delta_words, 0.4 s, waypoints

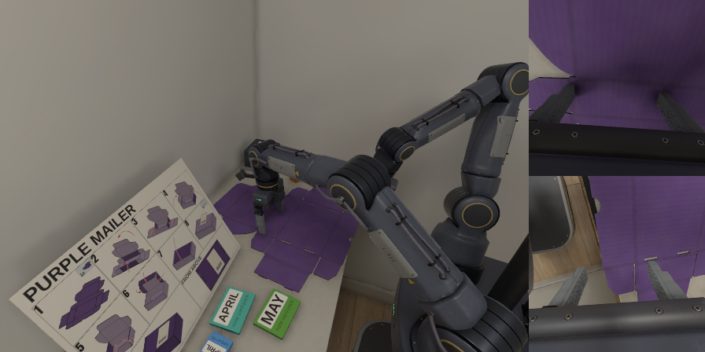R 290 555 698, -21 97 12, -85 -24 47, 80. L 23 612 703, 9 99 -5, 48 0 88, 110. Base. Camera 628, 0 54 84, 100 0 0

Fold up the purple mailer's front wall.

R right 5 down 7 near 2 cw 1 L right 2 down 14 near 1 tipnear 1 tipright 1 B500500500
